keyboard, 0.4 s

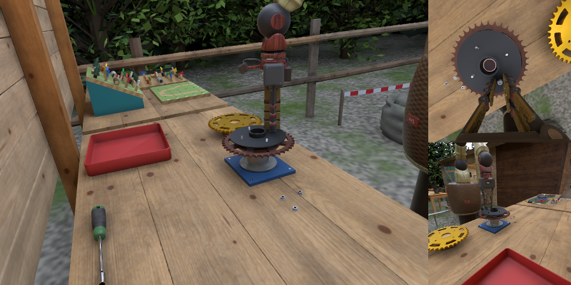R 146 306 772, -1 100 0, 14 0 99, 19. Base. Camera 435, -3 41 91, 100 8 0

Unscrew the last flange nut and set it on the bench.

> d1 e23
